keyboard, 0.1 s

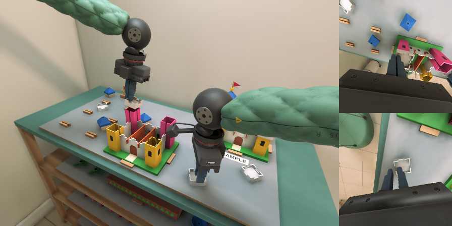R 102 384 327, 0 100 0, -2 0 100, 14. L -129 272 564, -16 99 -6, 89 12 -44, 2. Base. Camera 441, 2 51 86, 100 -5 0

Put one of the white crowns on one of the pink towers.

R> a1 f6 L> f4 e1 x2
